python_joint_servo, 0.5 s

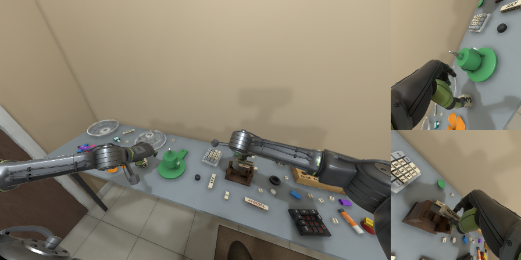R joints 87 16 -98 87 47 -90 77, 565 -58 126, -1 -31 -95, 99 -13 3, 6, tips 16 33 124, 16 61 125, 7 45 63, -10 43 56, -22 42 51. L joints 9 91 -27 130 33 -42 36, 428 375 122, 29 26 -92, -89 43 -16, 40, tips 15 -9 124, 15 -84 126, 6 -44 74, -10 -41 66, -22 -39 59. Torso joints 396. Base. Head 17 36. Camera 106 50 602, 77 23 -59, 30 -95 2
right.servo_j([1.525, 0.273, -1.707, 1.520, 0.818, -1.570, 1.343])
right.gripper.move(0.006)
right.move_thumb(0.016, 0.033, 0.124)
right.move_index(0.016, 0.061, 0.125)
right.move_middle(0.007, 0.045, 0.063)
right.move_ring(-0.010, 0.043, 0.056)
right.move_little(-0.022, 0.042, 0.051)
left.servo_j([0.154, 1.591, -0.475, 2.275, 0.578, -0.732, 0.623])
left.gripper.move(0.040)
left.move_thumb(0.015, -0.009, 0.124)
left.move_index(0.015, -0.084, 0.126)
left.move_middle(0.006, -0.044, 0.074)
left.move_ring(-0.010, -0.041, 0.066)
left.move_little(-0.022, -0.039, 0.059)
torso.move(0.396)
base.move(0.000, 0.000, 0.000)
head.move(0.305, 0.630)

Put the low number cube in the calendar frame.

right.gripper.move(0.000)
right.move_thumb(0.017, 0.042, 0.121)
right.move_index(0.018, 0.051, 0.122)
right.move_ring(-0.010, 0.042, 0.056)
right.move_little(-0.021, 0.042, 0.051)
left.servo_j([0.080, 1.528, -0.541, 2.151, 0.445, -0.671, 0.336])
left.move_index(0.015, -0.085, 0.126)
left.move_little(-0.021, -0.039, 0.059)
head.move(0.305, 0.628)
